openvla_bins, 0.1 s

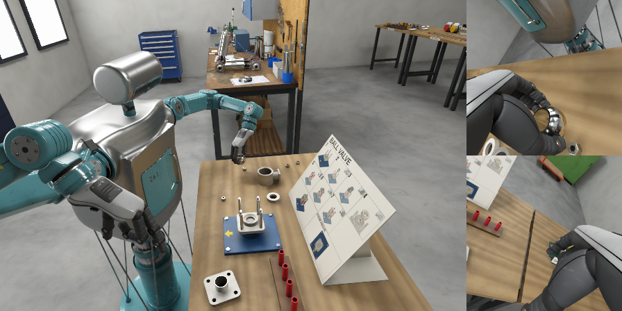R -180 154 512, 5 86 51, 95 11 -29, 72, tips 15 -12 123, 15 105 124, 6 43 74. L 29 13 1287, 5 86 51, 56 -45 70, 44, tips 15 -17 124, 21 -75 125, 4 -76 125. Base. Camera 740, -5 -86 -51

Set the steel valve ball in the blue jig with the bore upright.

128 128 128 128 128 128 191 128 128 128 128 128 128 128 128 128 128 131 108 126 122 124 78 128 128 128 128 128 128 128 128 128 128 128 128
